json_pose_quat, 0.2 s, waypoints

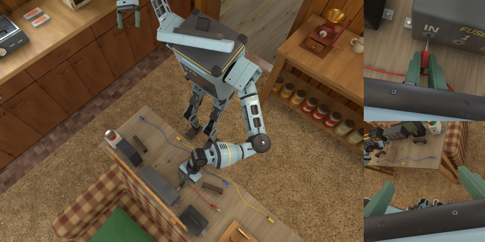R 230 -369 447, 58 48 -66, 35 -88 -33, 110. L 605 334 53, 61 -1 -79, -1 -100 0, 13. Base. Camera 765 553 1308, -31 -34 -89, -67 74 -5
{"right": {"position": [0.230, -0.369, 0.447], "rotation": [0.225, -0.904, -0.106, -0.347], "gripper": 0.110}, "left": {"position": [0.605, 0.334, 0.053], "rotation": [0.002, 0.947, -0.007, 0.322], "gripper": 0.013}, "base": [0.000, 0.000, 0.000]}

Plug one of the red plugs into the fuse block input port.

{"right": {"position": [0.229, -0.369, 0.448]}, "left": {"position": [0.612, 0.334, 0.053], "rotation": [0.004, 0.948, -0.011, 0.319], "gripper": 0.000}}
